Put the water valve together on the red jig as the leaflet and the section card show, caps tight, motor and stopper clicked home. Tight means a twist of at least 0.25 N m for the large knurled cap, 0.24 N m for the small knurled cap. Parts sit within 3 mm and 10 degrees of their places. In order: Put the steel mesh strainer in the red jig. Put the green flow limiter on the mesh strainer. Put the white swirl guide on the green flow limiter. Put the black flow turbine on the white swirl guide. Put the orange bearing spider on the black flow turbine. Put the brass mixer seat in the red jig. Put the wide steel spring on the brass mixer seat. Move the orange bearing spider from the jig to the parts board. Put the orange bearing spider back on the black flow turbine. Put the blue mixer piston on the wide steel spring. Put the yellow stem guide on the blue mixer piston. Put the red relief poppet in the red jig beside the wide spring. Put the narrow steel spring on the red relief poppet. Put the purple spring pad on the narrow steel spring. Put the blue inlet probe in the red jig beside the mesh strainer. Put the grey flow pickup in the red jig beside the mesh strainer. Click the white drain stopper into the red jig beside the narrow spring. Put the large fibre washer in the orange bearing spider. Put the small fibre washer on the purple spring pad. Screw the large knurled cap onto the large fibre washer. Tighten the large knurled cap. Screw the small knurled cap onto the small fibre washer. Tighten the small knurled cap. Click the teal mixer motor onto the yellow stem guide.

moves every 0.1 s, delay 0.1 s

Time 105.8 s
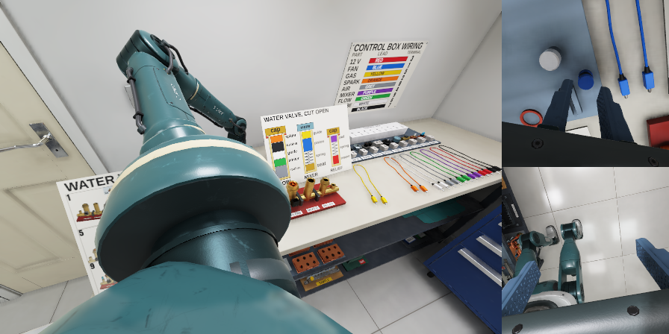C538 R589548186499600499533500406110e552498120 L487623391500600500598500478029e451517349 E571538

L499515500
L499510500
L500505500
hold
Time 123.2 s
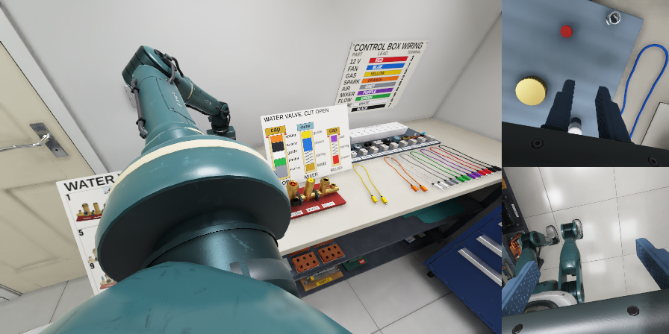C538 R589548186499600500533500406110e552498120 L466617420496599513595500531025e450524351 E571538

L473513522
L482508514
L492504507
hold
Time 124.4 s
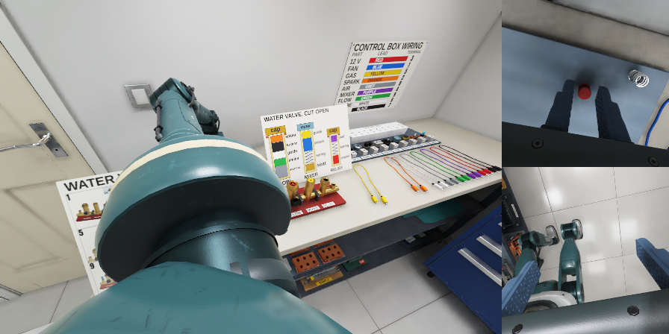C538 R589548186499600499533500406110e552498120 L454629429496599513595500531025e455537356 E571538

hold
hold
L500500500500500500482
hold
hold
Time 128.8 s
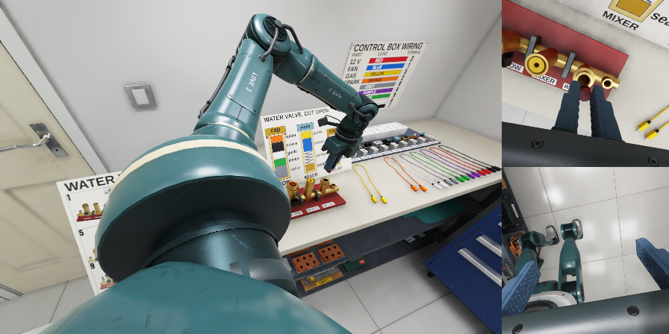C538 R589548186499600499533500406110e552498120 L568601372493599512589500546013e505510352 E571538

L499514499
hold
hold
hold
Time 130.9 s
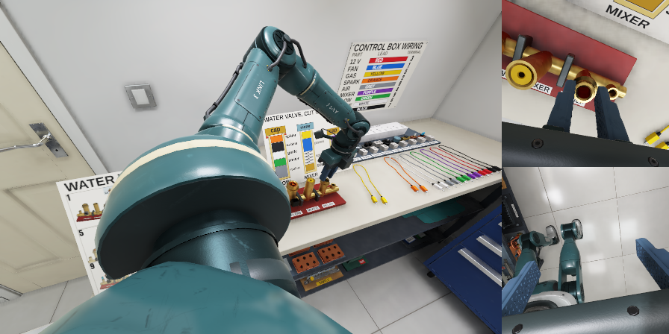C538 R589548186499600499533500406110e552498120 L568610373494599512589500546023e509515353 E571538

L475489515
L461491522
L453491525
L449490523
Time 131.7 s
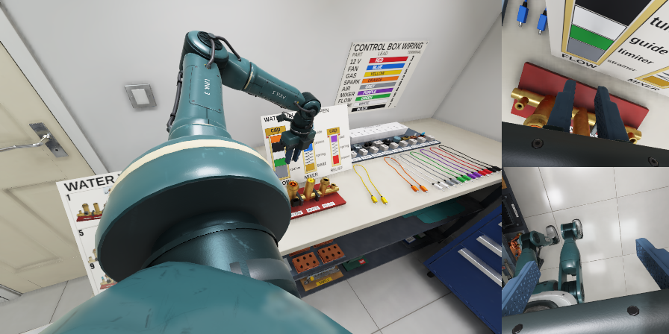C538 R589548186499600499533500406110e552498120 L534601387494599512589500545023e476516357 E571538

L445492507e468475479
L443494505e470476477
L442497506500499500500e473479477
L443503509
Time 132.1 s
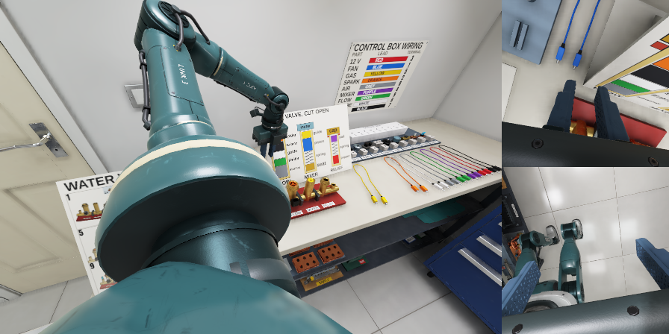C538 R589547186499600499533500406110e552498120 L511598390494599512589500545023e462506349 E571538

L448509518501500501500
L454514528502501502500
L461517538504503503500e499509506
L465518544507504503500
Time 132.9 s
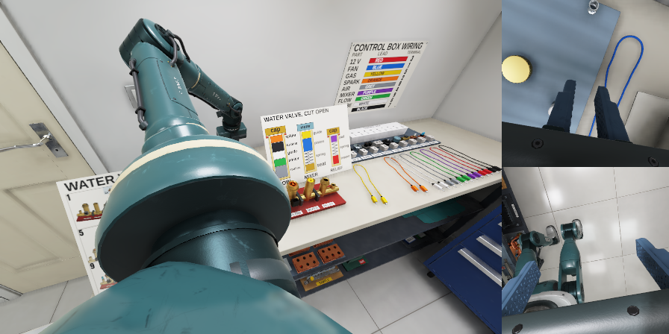C538 R589548186499600500533500406110e552498120 L476610418490596525593500537023e454512349 E571538

L477517549508505503500
L479517544507505502500
L484516535505503501500
L490514524
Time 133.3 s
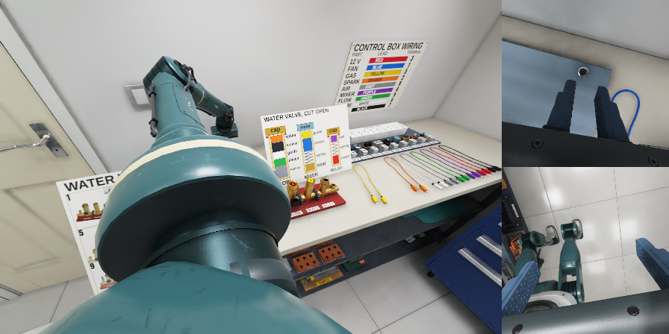C538 R589548186499600500533500406110e552498120 L466618437489593534595500531023e456527355 E571538

L495508512
hold
hold
L500507499
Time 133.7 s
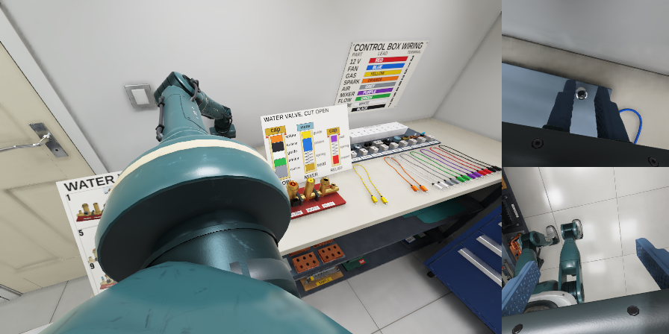C538 R589548186499600500533500406110e552498120 L464621442489593535595500530023e458534357 E571538

L499514499
L499517499
L500514501
L500510500
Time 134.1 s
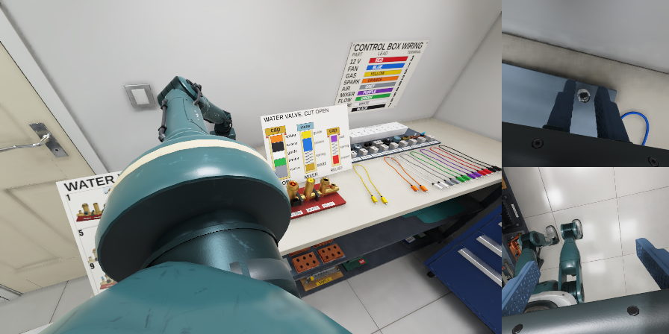C538 R589548186499600499533500406110e552498120 L464626442489593535595500531023e459536357 E571538

L500505500
L500502500
hold
hold
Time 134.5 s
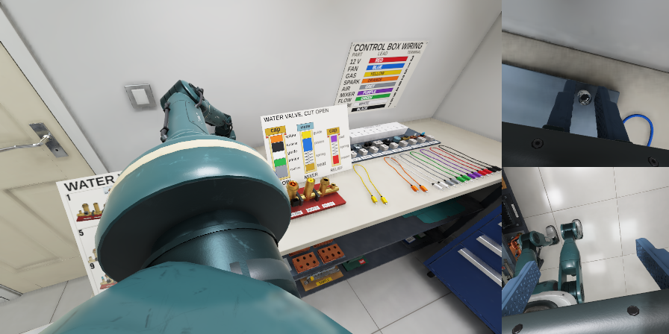C538 R589548186499600499533500406110e552498120 L464628442489593535595500531023e460539358 E571538

L500500500500500500484
hold
hold
hold
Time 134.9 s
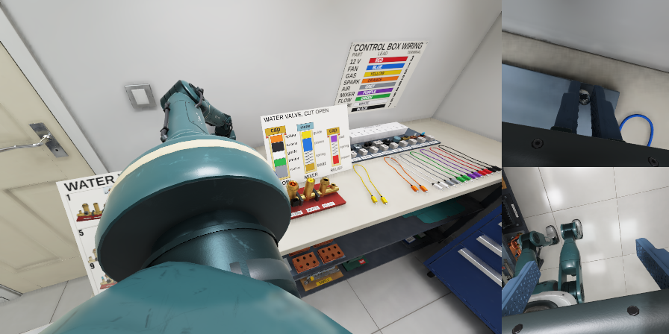C538 R589548186499600499533500406110e552498120 L464628442489593535595500531014e460539358 E571538

hold
hold
L500495500
L501489499
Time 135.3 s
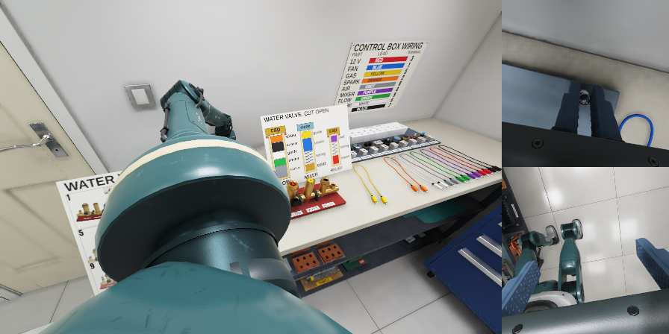C538 R589548186499600499533500406110e552498120 L464628441489593535595500531013e460539358 E571538

L505478493
L509472484
L515473470
L519479459
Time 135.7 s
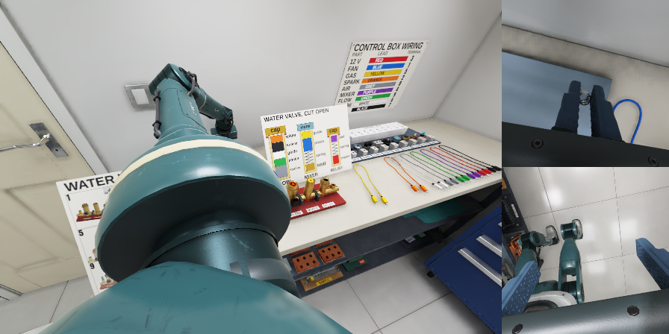C538 R589548186499600499533500406110e552498120 L467619437489593536595500531013e457530356 E571538

L523482454
L524482454
L526482456499499500500
L528482457499498501500e506471486
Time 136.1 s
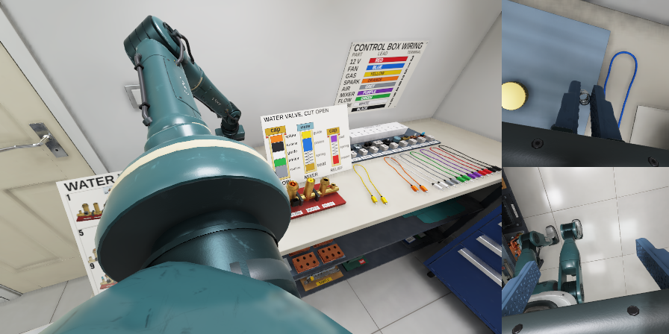C538 R589548186499600499533500406110e552498121 L477610418489593536595500530013e456511349 E571538

L531482459499497501500
L533482461499497500500
L535483463500496500500
L537484465500496500500
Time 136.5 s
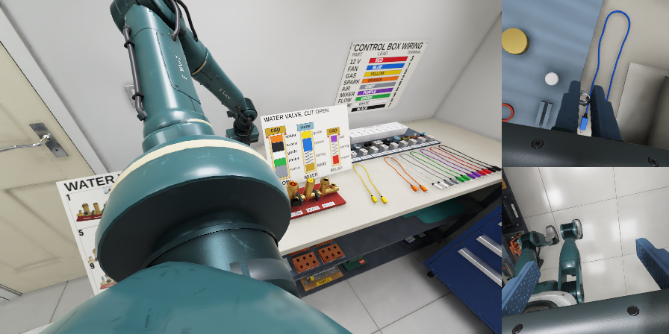C538 R589548186499600499533500406110e552498121 L490603401487593535594500534013e460500343 E571538

L539485468499496500500
L541486470499497500500
L544487473500497500500
L546488475500497500500
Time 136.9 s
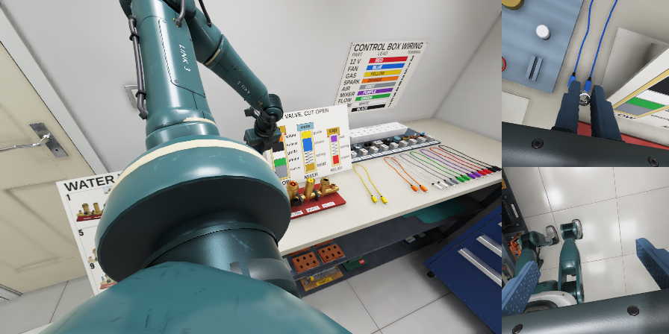C538 R589548186499600499533500406110e552498120 L508596388485593535592500539013e465495342 E571538

L547490478499496500500e528502509
L548492481499496500500e534502509
L550493485500497500500e538504508
L552494487500498500500e542504505
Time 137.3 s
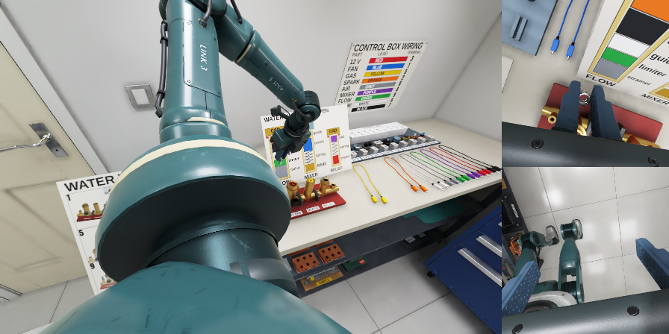C538 R589548186500600499533500406110e552498120 L528592379483593533589501545013e477496345 E571538

L553496490e544506503
L554499493500500499500e541512506
L553501496e538519508
L549503499e535520506
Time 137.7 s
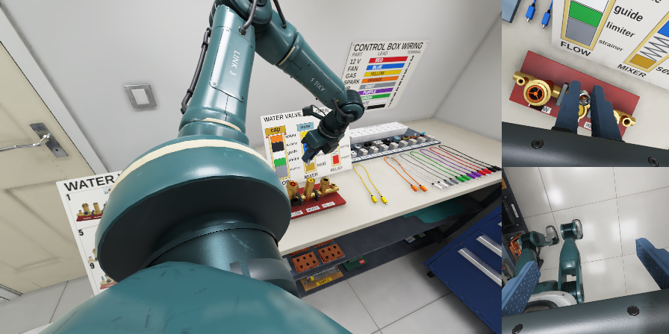C538 R589548186500600499533500406110e552498121 L551591375482593533589501546013e495499347 E571538

L539504501e529518504
L529504502e521516503
L516503502e511510502
hold
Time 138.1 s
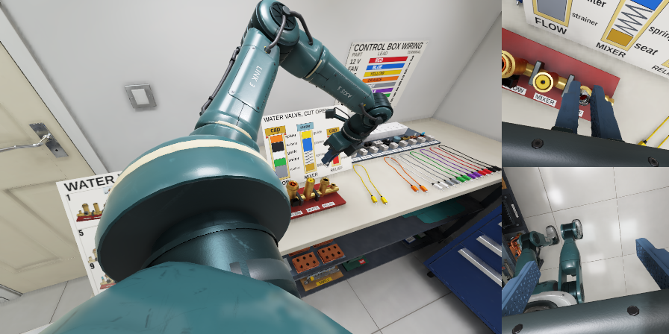C538 R589548186499600499533500406110e552498120 L565593375482593533589500547013e508506349 E571538

hold
hold
L501507498500503500500
L502515496500507500500
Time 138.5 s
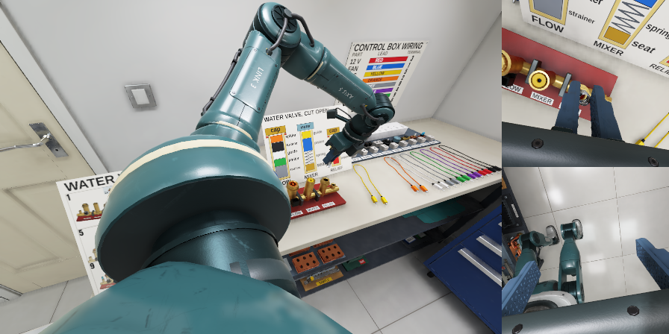C538 R589548186499600499533500406110e552498120 L566593375483593533589500546013e509507350 E571538

L503519496500509500500
L504519497500510500500
L503517498500509500500
L501513499500506500500
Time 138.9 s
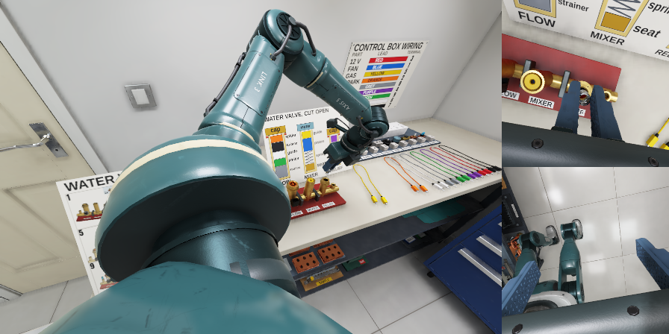C538 R589548186499600499533500406110e552498120 L567601374487593535594500534013e511509350 E571538

L500507499500503500500
hold
hold
hold
L501504501
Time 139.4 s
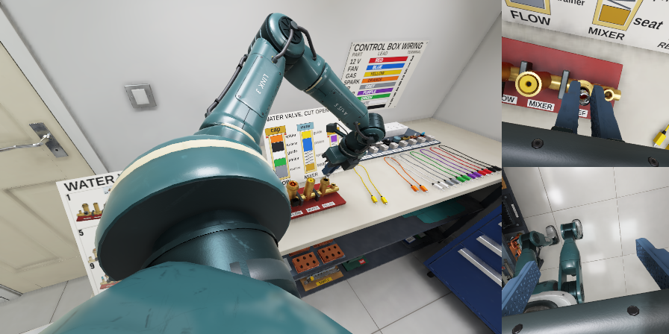C538 R589548186499600499533500406110e552498120 L568603373488593536595500530013e511510350 E571538

L501508501
L500510500
L500510500
L500510500
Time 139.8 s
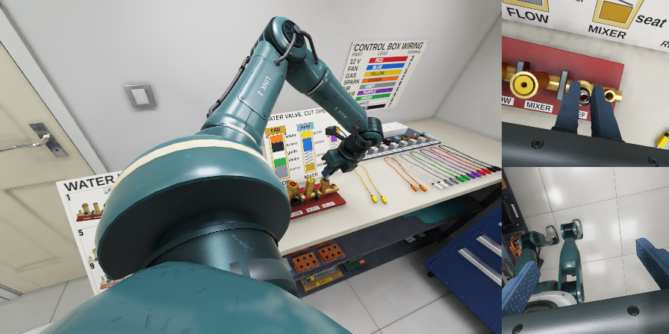C538 R589548186499600499533500406110e552498120 L568607373488593536595500530013e513512350 E571538

L500509500
L500506500
hold
hold
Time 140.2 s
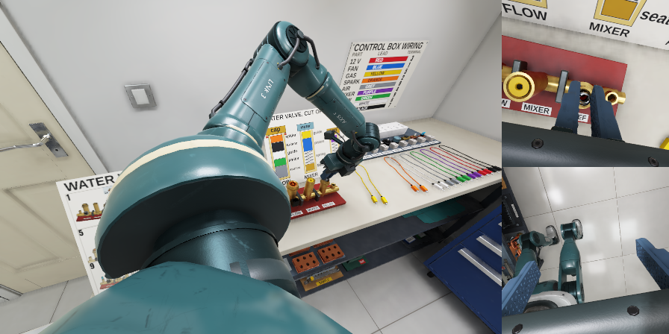C538 R589548186499600499533500406110e552498120 L568610373488593536595500530013e514513351 E571538

hold
L500500500500500499510
hold
L500500500500500500500
hold
L500497500
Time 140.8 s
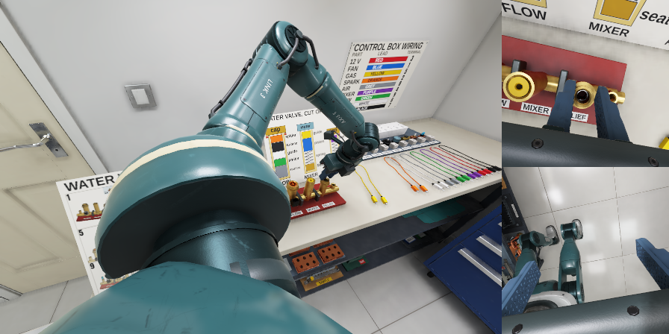C538 R589548186499600499533500406110e552498120 L568610373489593536595500530023e514513351 E571538

L500491500
L491486503
L474485510
L459487515499499500500
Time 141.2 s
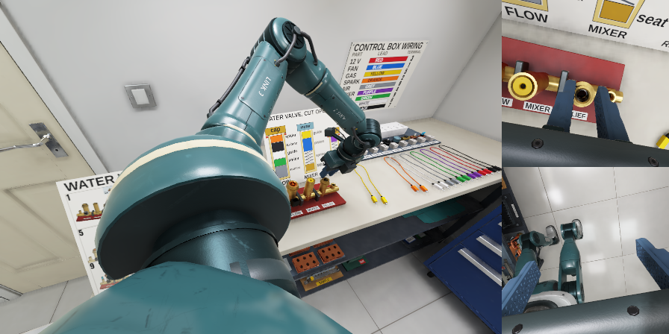C538 R588548186499600499533500406110e552498120 L566606374489593536595500530023e511511351 E571538

L450489516498496499500
L446492514496493499500
L445495513496491499500
L445498511495491499500e446505499
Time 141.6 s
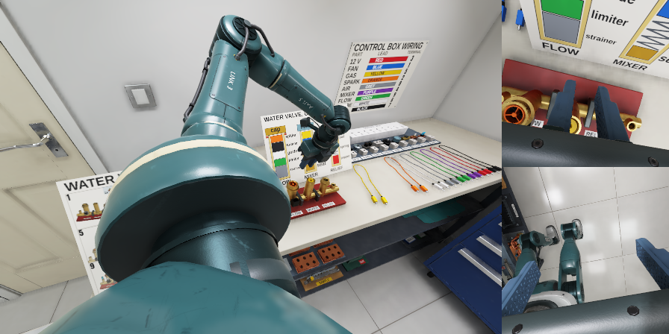C538 R589548186499600500533500406110e552498120 L547602380488594533594499535023e489511356 E571538

L446500510495490498500e455494491
L446500509496490498500e462485485
L444501509496490498500e469482482
L443503509496490498500
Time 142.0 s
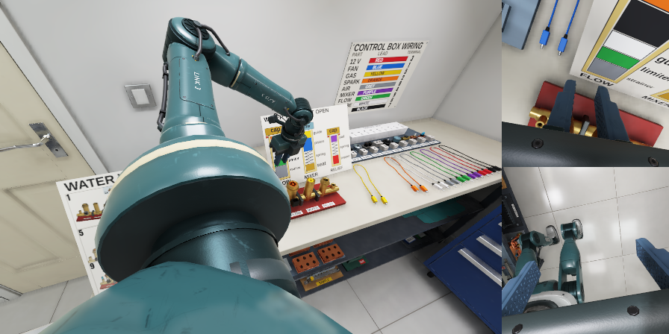C538 R589548186499600500533500406110e552498120 L524601384488596524588499547023e468510353 E571538

L442504508495489498500
L443505507495490498500
L444505507496490497500
L444506506496490497500
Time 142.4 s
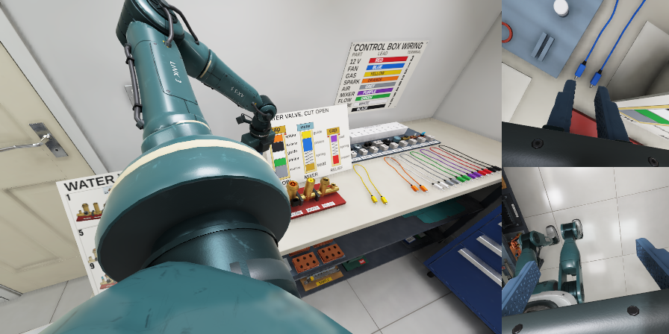C538 R589548186499600500533500406110e552498120 L500603388489598516581500559023e456503344 E571538

L445507506496490497500
L445508506496490497500
L445509505496490497500
L445510504497490497500
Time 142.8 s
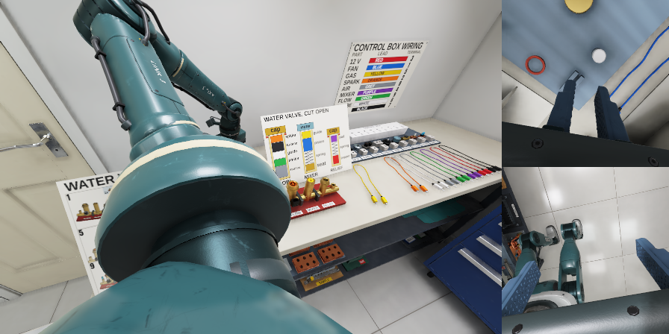C538 R589548186499600500533500406110e552498120 L476606390492599509571500570023e447502338 E571538

L446511504497491496500
L446511504497491496500
L446512504497490496500
L446513504497491497500
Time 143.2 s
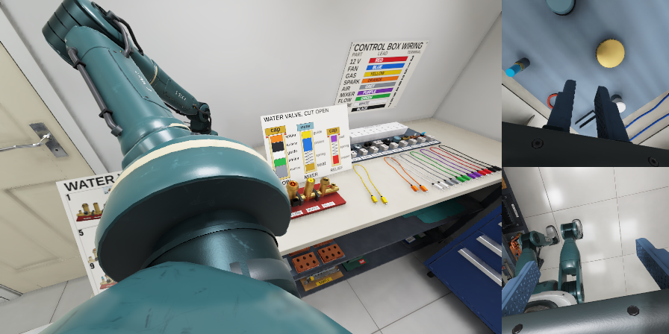C538 R589548186499600500533500406110e552498120 L452610392497600503561500579023e438507334 E571538

L446515504498495498500
L447516503499498499500
L449518502500499500500
L456519502
